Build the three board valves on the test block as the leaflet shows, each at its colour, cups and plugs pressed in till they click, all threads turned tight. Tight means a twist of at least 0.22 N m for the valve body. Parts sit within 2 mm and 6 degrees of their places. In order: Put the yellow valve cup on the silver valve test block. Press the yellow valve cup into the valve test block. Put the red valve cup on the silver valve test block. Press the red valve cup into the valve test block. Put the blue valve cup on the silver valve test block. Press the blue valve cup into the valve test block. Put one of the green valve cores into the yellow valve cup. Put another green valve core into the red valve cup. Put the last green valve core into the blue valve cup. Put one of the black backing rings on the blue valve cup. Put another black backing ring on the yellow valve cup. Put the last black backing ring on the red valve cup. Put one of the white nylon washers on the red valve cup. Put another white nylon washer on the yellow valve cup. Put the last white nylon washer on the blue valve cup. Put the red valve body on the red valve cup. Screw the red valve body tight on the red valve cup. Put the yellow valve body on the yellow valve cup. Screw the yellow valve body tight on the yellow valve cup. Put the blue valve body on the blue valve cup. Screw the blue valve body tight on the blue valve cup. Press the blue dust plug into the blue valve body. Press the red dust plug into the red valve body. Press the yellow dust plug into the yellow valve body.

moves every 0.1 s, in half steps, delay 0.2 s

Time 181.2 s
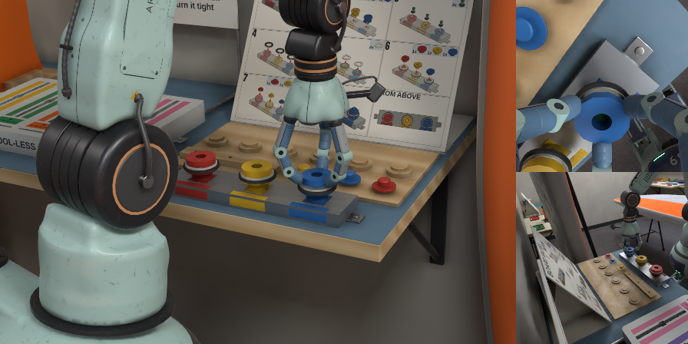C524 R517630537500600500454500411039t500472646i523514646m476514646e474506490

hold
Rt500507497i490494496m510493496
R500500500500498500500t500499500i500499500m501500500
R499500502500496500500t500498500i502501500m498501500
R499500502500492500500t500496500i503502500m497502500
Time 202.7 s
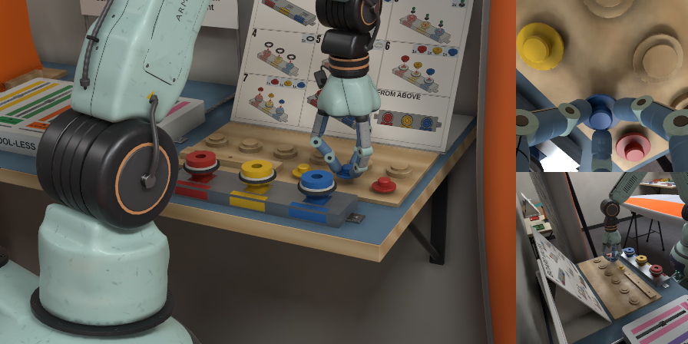C524 R530632557500600500599500489023t500481646i517510646m483509647e485514504

R458460441
R454484432
R457498435
R468508452
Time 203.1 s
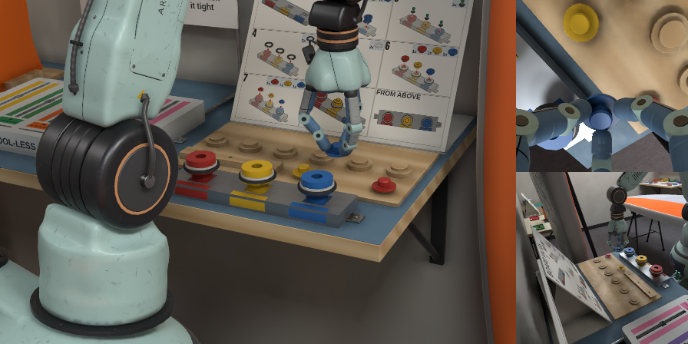C524 R523623547500600500599500489023t500481646i517510646m483509647e476507492

R478512468
R489508483
hold
hold
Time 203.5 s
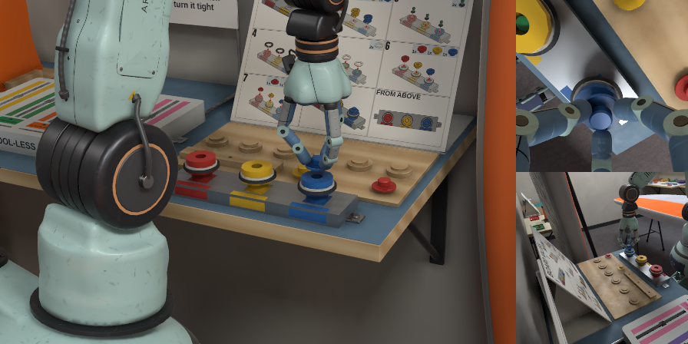C524 R517624537500600500599500489023t500481646i517510646m483509647e472505487

hold
hold
hold
hold
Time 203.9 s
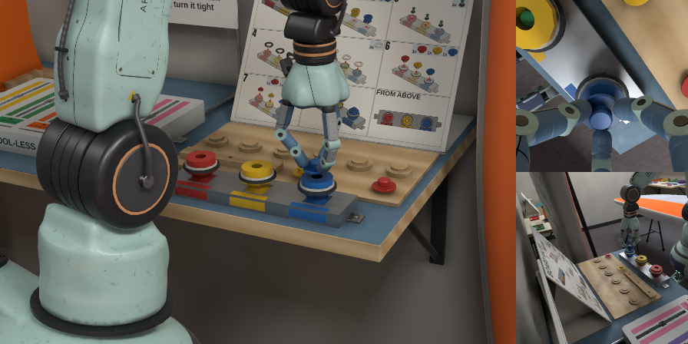C524 R517624537500600500599500489023t500481646i517510646m483509647e472505488

R502504501
R503506499
R503506499
R500506500
R500506500
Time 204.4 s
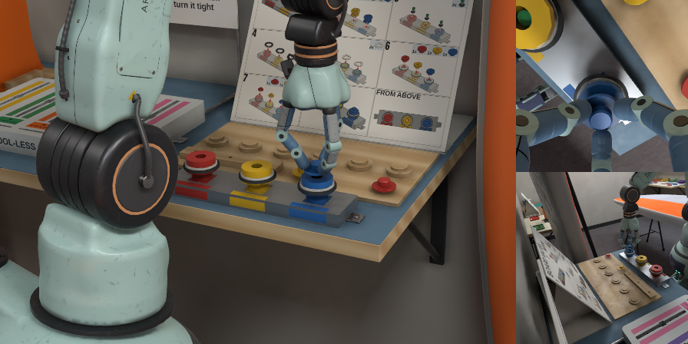C524 R517625537500600500599500489023t500481646i517510646m483509647e472505488

R500506500
R500506500
R500506500
R500510500
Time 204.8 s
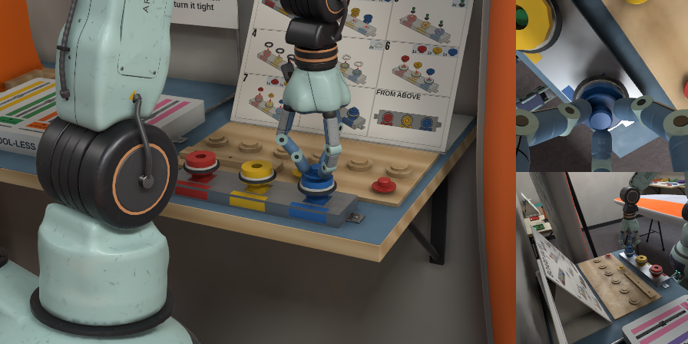C524 R517627537500600500599500489023t500481646i517510646m483509647e473505489

R500514500
R500520500
R500524500
R500526500
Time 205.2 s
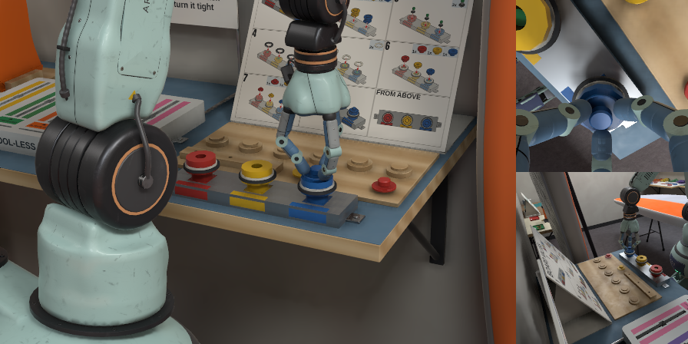C524 R517627537500600500599500489023t500481646i517509646m483509647e473505489

R500528500
R500530500
hold
R500524500
R500516500
R500508500
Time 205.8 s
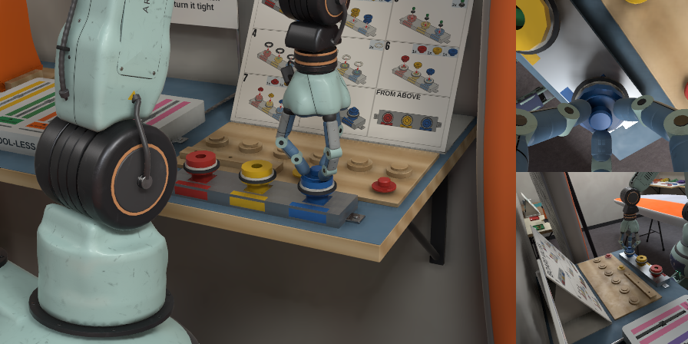C524 R517627537500600500599500489023t500481646i517509646m483509646e474505489

R500502500
R500500500
R500498500
hold
hold
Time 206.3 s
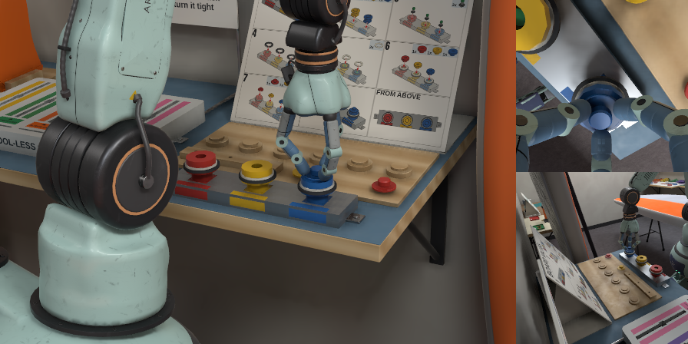C524 R517627537500600500599500489023t500481646i517509646m483509647e473505489

Rt500511495i486493492m514492492
R500494500t500501498i496498497m504498496
R502476501t500490500i507505500m493505500
R509460505t500486500i511507500m488507500
R538466517i513508502
R570482534
R588498543
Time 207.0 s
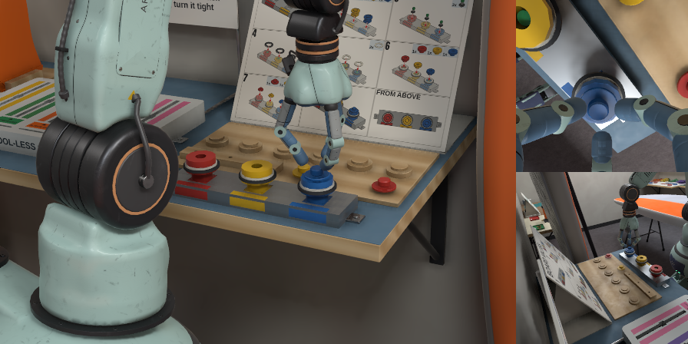C524 R520621539500600500599500489044t500469646i526515646m475514646e473505488

R588510543
R576532536
R558554527
R533556515
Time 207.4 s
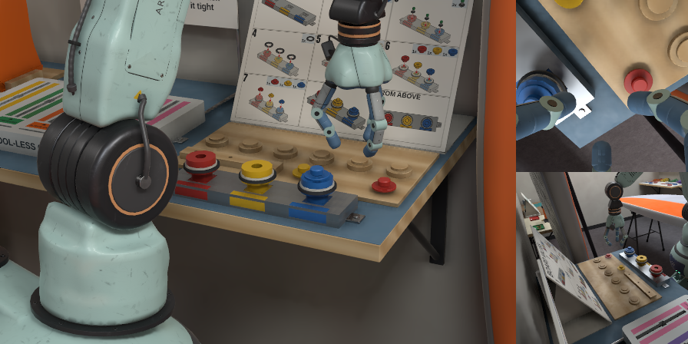C524 R538623547499600499599501489050t500467646i529516646m471516647e485511498

R512546506
R502526501
hold
hold
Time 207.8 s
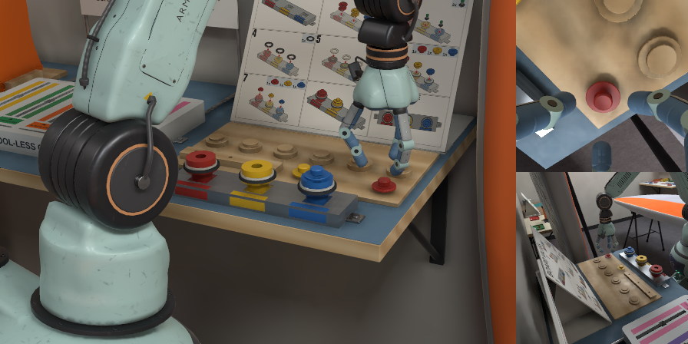C524 R543633549500600499599500489050t500467646i529516646m471516647e491516504

hold
hold
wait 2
R500514500t500511500i490494500m510494500
R500528500
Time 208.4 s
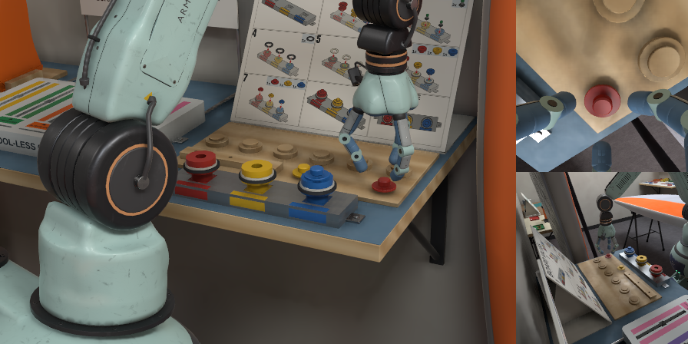C524 R543633549500600500599500489050t500467646i529516646m471516647e491516504

R500530500t500511501i490494500m511494500
R500522500t500511501i490494500m510495500
R500512500t500503499i495497498m505497498
R500504500t500504500i496498500m504498500
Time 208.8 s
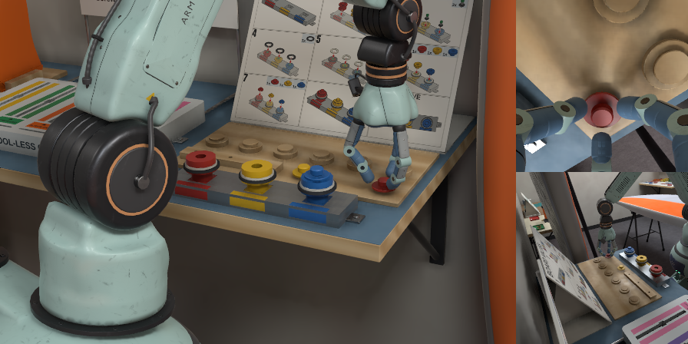C524 R543639549500600500599500489024t500480647i518510647m483510647e493518505

Rt500505498i494497497m506497497
Rt500511496i488493494m512493494
Rt500515493i482490490m518490490
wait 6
R500498500
R497478501
R493454501
